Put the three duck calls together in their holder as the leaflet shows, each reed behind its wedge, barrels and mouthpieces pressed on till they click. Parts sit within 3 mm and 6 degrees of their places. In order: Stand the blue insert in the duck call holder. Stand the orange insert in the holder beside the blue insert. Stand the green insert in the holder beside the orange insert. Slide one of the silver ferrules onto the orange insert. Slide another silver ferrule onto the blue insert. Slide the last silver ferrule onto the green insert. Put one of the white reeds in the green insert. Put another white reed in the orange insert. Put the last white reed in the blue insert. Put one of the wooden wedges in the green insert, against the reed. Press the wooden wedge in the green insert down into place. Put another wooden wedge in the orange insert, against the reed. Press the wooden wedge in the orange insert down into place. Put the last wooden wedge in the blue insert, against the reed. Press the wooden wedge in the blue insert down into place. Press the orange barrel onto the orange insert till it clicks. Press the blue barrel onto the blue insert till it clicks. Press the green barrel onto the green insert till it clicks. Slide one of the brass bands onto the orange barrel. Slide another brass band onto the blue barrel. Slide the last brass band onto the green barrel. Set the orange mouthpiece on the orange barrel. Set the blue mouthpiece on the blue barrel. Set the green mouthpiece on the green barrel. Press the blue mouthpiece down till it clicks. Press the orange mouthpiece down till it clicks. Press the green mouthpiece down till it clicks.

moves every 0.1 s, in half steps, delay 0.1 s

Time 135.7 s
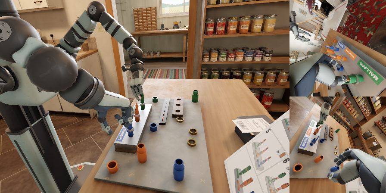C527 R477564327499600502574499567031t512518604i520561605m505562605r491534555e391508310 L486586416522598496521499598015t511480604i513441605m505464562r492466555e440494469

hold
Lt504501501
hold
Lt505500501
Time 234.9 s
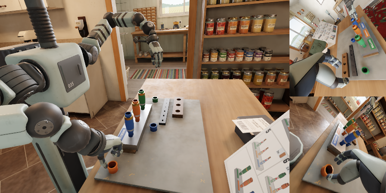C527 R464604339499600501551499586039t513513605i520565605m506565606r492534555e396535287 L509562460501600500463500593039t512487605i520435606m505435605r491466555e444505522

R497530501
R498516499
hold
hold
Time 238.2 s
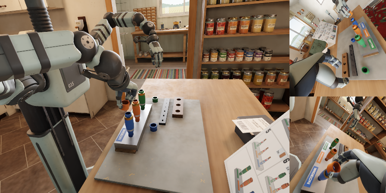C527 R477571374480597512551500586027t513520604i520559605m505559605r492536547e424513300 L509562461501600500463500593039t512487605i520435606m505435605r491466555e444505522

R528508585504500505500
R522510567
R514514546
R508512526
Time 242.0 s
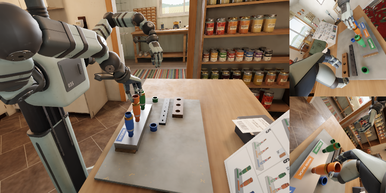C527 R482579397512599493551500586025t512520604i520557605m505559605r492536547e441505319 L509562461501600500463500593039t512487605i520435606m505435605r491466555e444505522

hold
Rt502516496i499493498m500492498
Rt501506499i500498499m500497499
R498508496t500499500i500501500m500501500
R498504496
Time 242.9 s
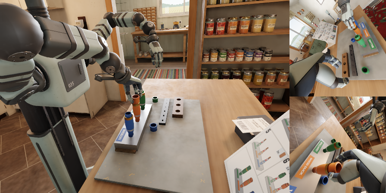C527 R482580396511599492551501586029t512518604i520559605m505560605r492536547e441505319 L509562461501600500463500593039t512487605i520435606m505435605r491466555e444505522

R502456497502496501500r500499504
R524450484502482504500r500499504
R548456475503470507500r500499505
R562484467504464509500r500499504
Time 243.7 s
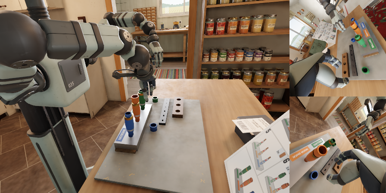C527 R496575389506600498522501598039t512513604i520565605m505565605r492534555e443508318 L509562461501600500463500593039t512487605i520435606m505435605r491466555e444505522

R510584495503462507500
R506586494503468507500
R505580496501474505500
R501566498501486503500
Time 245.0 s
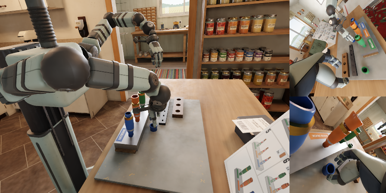C527 R500606388500600501488499599039t512513604i520565605m505565605r492534555e456524326 L509562461501600500463500593039t512487605i520435606m505435605r491466555e444505523

R498516499
hold
hold
R497498498
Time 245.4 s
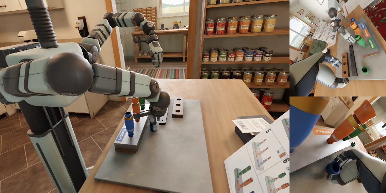C527 R500611388500600501488499599039t512513604i520565605m505565605r492534555e457527326 L509562461501600500463500593039t512487605i520435606m505435605r491466555e444505523

Rt500502500i500499500m500499500
Rt500505500i500495500m500495500
Ri500492500
Rt500505500i500496500m500495500
Rt500504500i500496500m500495500
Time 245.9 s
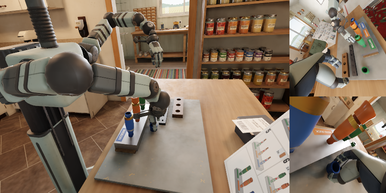C527 R500611388500600501488499599031t512517604i520560605m505561605r492534555e457527326 L509562461501600500463500593039t512487605i520435606m505435605r491466555e444505523

Rt500499500i500502500m500495500
Rt501503499i500499500m500499499
Rt501509499i499497500m500498499r500500498
Rt501507499i500498500m500500499
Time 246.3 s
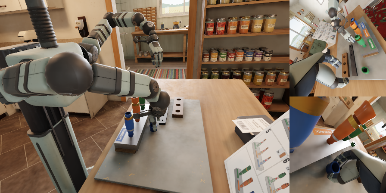C527 R500611388500600501488499599029t513518604i520560605m505559605r492534555e457527326 L509562461501600500463500593039t512487605i520435606m505435605r491466555e444505523

Rt500504500r500500497
Rt500504499m500498499
Rr500500498
Rt500506499i499496500m500496500r500500498
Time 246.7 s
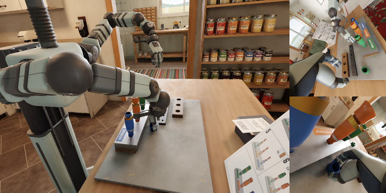C527 R500611388500600501488499599028t513519604i520560605m505559605r492534552e457527326 L509562461501600500463500593039t512487605i520435606m505435605r491466555e444505523

R498496499
R497482498
R497462498499500502500m500497499r500501499e495486497
R497434498499500506500
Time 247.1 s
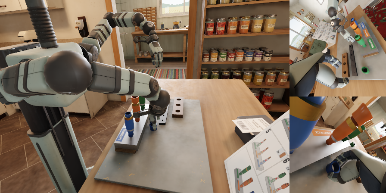C527 R500608388500600501488499599028t513519604i520559606m505559606r492534551e457526326 L509562461501600500463500593039t512487605i520435606m505435605r491466555e444505523

R495414497498500511500
R491402495498500515500
R486400492499502518500
R481400486498502520500
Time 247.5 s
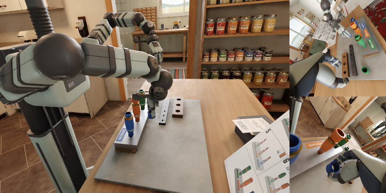C527 R499591387492600500488499599028t513519604i520559606m505559605r492535550e454518327 L509562461501600500463500593039t512487605i520435606m505435605r491466555e444505523

R471406475498500520500
R453432462498500520500t499506499i500497499r500500499
R438456451499500518500
R435482449499500513500t499507499e465492458
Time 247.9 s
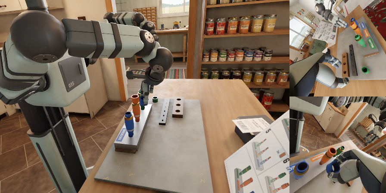C527 R491574381478598498489500599028t512519604i520559606m505559605r492535549e449508326 L509562461501600500463500593039t512487605i520435606m505435605r491466555e444505523

R442498453499500509500t500506499e468500460
R455508466e476504469
R470512477e485504479
R484508488e495504490
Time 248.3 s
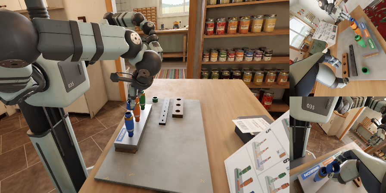C527 R481573374473596498489499599028t512519604i520559605m505559605r492535549e441507317 L509562460501600500463500593039t512487605i520435606m505435605r491466555e444505522

R493504496
hold
hold
R499506497501500503500
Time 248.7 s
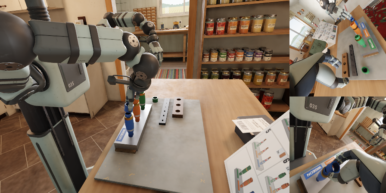C527 R479575372473596498489499599028t512519604i520559605m505559605r492535549e440507315 L509562461501600500463500593039t512487605i520435606m505435605r491466555e444505522

R500514496502500504500
R499514497
R497510498
R494504499
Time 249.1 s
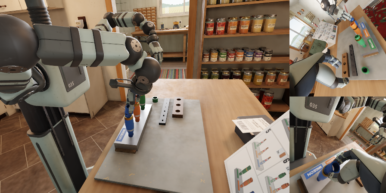C527 R480577372471596499489498599028t512519604i520559605m505559605r492535549e441509315 L509562461501600500463500593039t512487605i520435606m505435605r491466555e444505523

R490500497501500498500
R488498497501500487500
R486500496502500473500
R486502496504500467500
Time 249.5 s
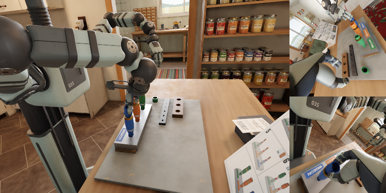C527 R479577372477597499489498599028t512519604i520559605m505559605r492535549e439509313 L509562461501600500463500593039t512487605i520435606m505435605r491466555e444505523

R488502497505500468500
R489504498504498470500t502506499
R494506499503498476500
R497506498501500487500
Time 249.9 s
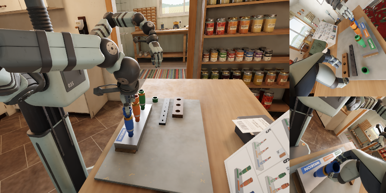C527 R477578372499600502488498599028t512519604i520559605m505559605r492535549e431509306 L509562461501600500463500593039t512487605i520435606m505435605r491466555e444505523

Rt501508499i500496499m500497499
Rm500496499r500501499
hold
R497504498500500500500t501511498i499495499
R497506498500500493500t501517495i499492498m500492497
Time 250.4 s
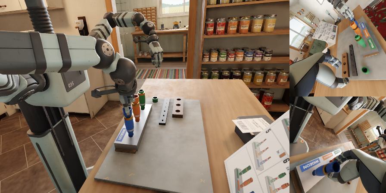C527 R477578372503600502488498599027t513519605i520559605m505558605r492536548e429510305 L509562461501600500463500593039t512487605i520435606m505435605r491466555e444505522

R497510498500498488500t502521494i498490498m500491497
R497512498499498490500t502521494i498489498m500490497r500500499
R498514496i498489497
Ri499488497
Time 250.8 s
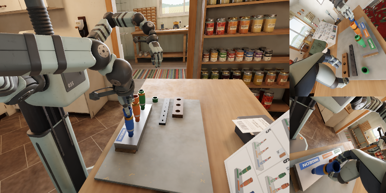C527 R477579372510599503487499599026t512520604i520559605m505558605r492536548e427510304 L509562461501600500463500593039t512487605i520435606m505435605r491466555e444505522

hold
hold
hold
Rt502516496i499492498m500493498 L489500475500504500500e513508498
R497508498t501505499i500497499m500497499 L483508455500510500500e525516497
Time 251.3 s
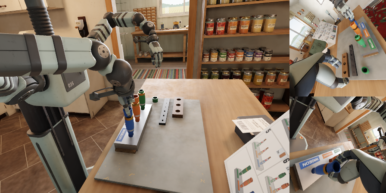C527 R478579372511599502487499599025t512520604i520558605m505558605r492536547e427510303 L509562461501600500463500593039t512487605i520435606m505435605r491466555e444505522

R498506496t500499500i500501500m500501500 L485538456500522500500e535524496
R498504496 L492568471500532500500e541524490
Ri500501500m500501500 L493580484498538499500
R497494501t500499500i500501500m500501500 L494578491498540499500
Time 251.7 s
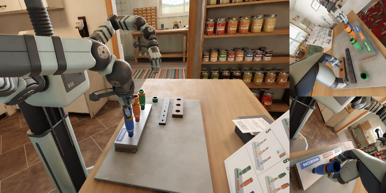C527 R478580371510599502487499599028t512518604i521559605m505559605r492536547e427510303 L506570453501600500476500597039t512487605i520435606m505435605r491466555e451509521

R497474501500502500500t500497500i500503500m500503500 L493576496500540500500
R497452498500506500500t500494500i500505500m500505500r500499502 L495578497500538500500
R497438489501518503500t500496500m500505500r500499504 L497580498500534500500
R498432480502532504500i499503500r500499504e464494485 L497578498498530499500
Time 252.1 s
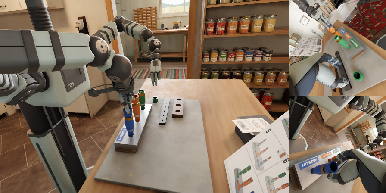C527 R478575371510599502489499599034t512516604i521562605m506562605r492536547e426508304 L506587452501600500505500600039t512487605i520435606m505435605r491466555e459512517

R497442466502538504500r500499505 L498564499498518499500
R497456454502540504500t501500500r500499504 L498548499500506500500
R497472447501538503500r500499504 L497524498
R498482442501538503500
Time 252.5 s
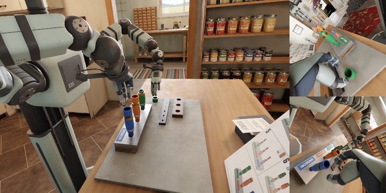C527 R478563365507600501514498599039t512513604i520565605m506565605r492534553e417508300 L506601452500600499519500598039t512487605i520435606m505435605r491466555e466515512

R499488441500538504500 L497498501
R499492441501538505500
R500496442502540504500
R499498441501540503500
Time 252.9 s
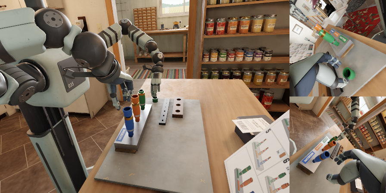C527 R478560353505600500540498592039t513513604i520565605m506565605r492533556e408511295 L506602451501600500519500598039t512487605i520435606m505435605r491466555e466516512

R498500438501538503500
R500502434500536504500
R500504430500534504500
R500506430501530503500
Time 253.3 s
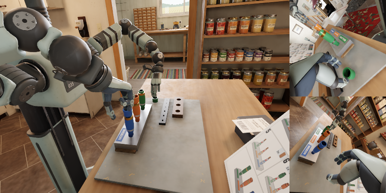C527 R478561341502600501562498579039t513513604i520565605m506565605r492533556e401515292 L506601451501600500519500598039t512487605i520435606m505435605r491466555e466516512

R498514442
R498516461500506500500
R498510480
hold
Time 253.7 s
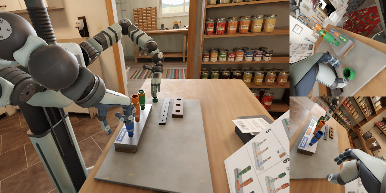C527 R478563327500600501574499567039t513513604i520565605m506565605r492533556e397519291 L506601451501600500519500598039t512487605i520435606m505435605r491466555e466516512

hold
hold
hold
R499500502
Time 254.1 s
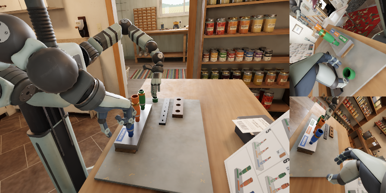C527 R478564326500600501574499567039t513513604i520565605m506565605r492533556e397519290 L506601451501600500519500598039t512487605i520435606m505435605r491466555e466516512

R498500503 L499500502
R498500503
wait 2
L496516502
L493534503
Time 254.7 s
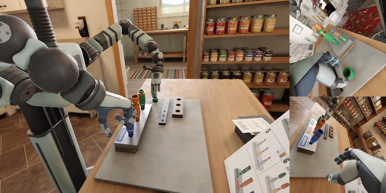C527 R478564327500600501574499567039t513513604i520565605m506565605r492533556e397519290 L506602452501600500519500598039t512487605i520435606m505435605r491466555e466516512

L493540503
L497530501
L499516502
hold
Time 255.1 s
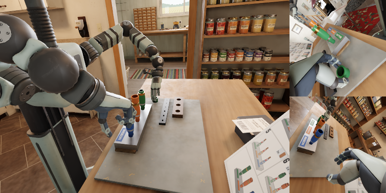C527 R478564327500600501574499567039t513513604i520565605m506565605r492533556e397519290 L505609452500600500519500598039t512487605i520435606m505435605r491466555e469519512

L497500501
hold
Lt500498500i500502500m500502500
Lt500495500i500506500m500505500
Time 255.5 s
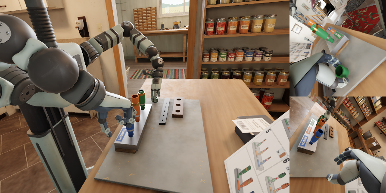C527 R478564327500600501574499567039t513513604i520565605m506565605r492533556e397519290 L505609452501600500519500598039t512487605i520435606m505435605r491466555e469519511

Lt500495500m500505500
Lt500495500i500506500m500505500
Lt500495500i500505500m500505500
Lt500499500i499502500m500501500
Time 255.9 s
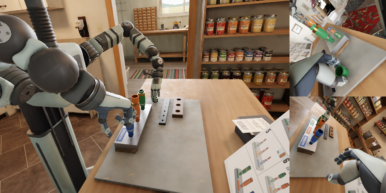C527 R478564327500600501574499567039t513513604i520565605m506565605r492533556e397519290 L505610452501600500519500598030t512483605i520441606m505440605r491466555e469519511

Lt501494499i499503499m500502499r500500499
Lt501491498i499504499m500503499r500500497
Lm500503499
Lt501490498i499506499m500505499
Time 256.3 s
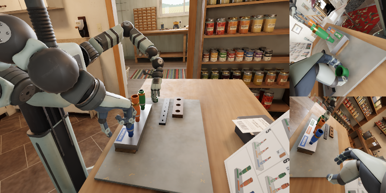C527 R478564327500600501574499567039t513513604i520565605m506565605r492533556e397519290 L505609452501600500519500598028t512482605i520442606m505441605r491466554e469519511

Lr500500498
Lr500500498
Lr500500498
L497496501
L497478501r500499498
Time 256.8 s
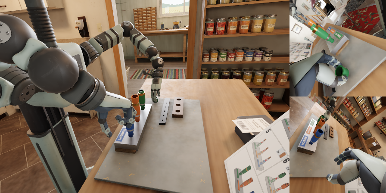C527 R478564327500600501574499567039t513513604i520565605m506565605r492533556e397519290 L505609452501600500519500598027t512481604i520442606m505441606r491466551e469519511

L497452501
L498422496501500505500
L497402493503498511500r500499498
L495392485502498515500
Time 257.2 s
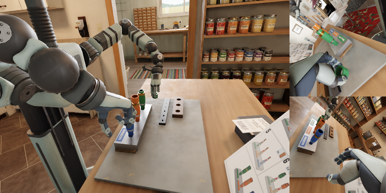C527 R478564327500600501574499567039t513513604i520565605m506565605r492533556e397519290 L505600452499600500519500598027t512481604i520442606m505441606r491465549e466515512

L489390475503500518500
L483400459503500518500
L472414441503500518500
L463444422503500518500
